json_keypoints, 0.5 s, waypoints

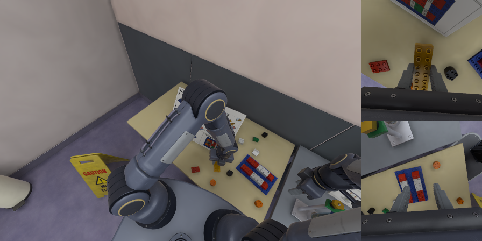R 302 -359 238, 1 1 -100, -82 57 0, 46. L 363 -70 69, 0 0 -100, 23 -97 0, 31. Base. Camera 41 24 828, 56 21 -80, 35 -94 0
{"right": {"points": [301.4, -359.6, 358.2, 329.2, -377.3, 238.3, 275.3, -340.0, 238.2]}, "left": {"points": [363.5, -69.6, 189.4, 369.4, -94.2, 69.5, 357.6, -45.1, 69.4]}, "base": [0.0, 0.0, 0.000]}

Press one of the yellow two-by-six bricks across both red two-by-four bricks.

{"right": {"points": [300.9, -360.3, 361.3, 328.1, -378.7, 241.3, 274.5, -341.0, 241.3]}, "left": {"points": [417.4, -202.8, 196.2, 412.6, -223.2, 76.3, 422.3, -183.8, 76.0]}, "base": [0.1, 0.0, 0.000]}
